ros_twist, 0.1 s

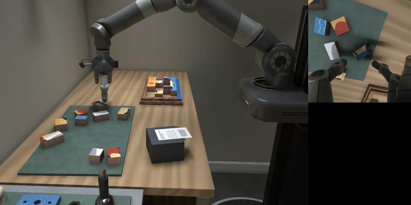R 746 -137 97, 4 -3 -100, 24 -97 4, 71, tips 0 -48 176, 30 124 157, 0 46 178, -30 124 157. Base. Camera 457 1046 527, 5 -93 -37, -100 -5 0

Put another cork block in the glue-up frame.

twist: {linear: {x: 0.162, y: 0.223, z: -0.019}, angular: {x: 0.00, y: -0.24, z: 0.14}}
gripper: {position: 0.072}
thumb: {thumb_x: 0.000, thumb_y: 0.000, thumb_z: 0.000}
index: {index_x: 0.000, index_y: 0.000, index_z: 0.000}
middle: {middle_x: 0.000, middle_y: 0.000, middle_z: 0.000}
ring: {ring_x: 0.000, ring_y: 0.000, ring_z: 0.000}
cmd_vel: {linear: {x: 0.000, y: 0.000}, angular: {z: 0.00}}
